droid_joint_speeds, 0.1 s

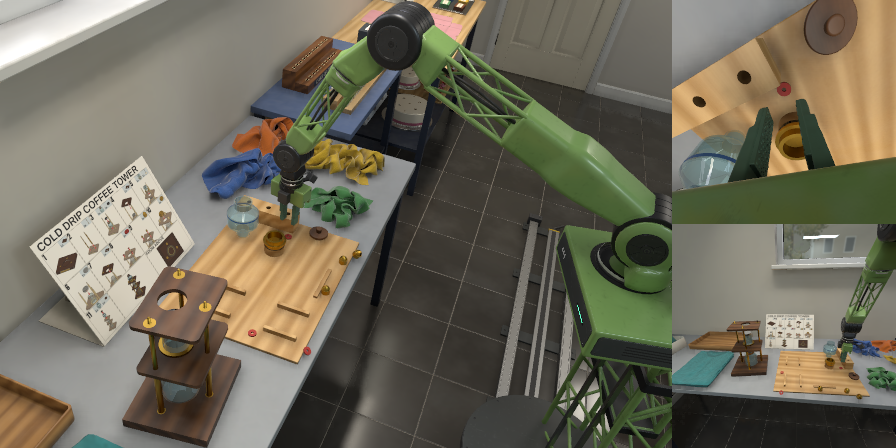R joints 19 63 91 1 26 -85, 894 -278 74, 0 1 -100, -91 41 0, 29. Torso joints 816. Base. Camera 693 1087 1189, 3 -78 -63, -99 -13 10

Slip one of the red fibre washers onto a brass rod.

[0.01, 0.10, -0.07, 0.01, -0.03, -0.02, 0.72, 0.000, 0.000, 0.000, 0.00]
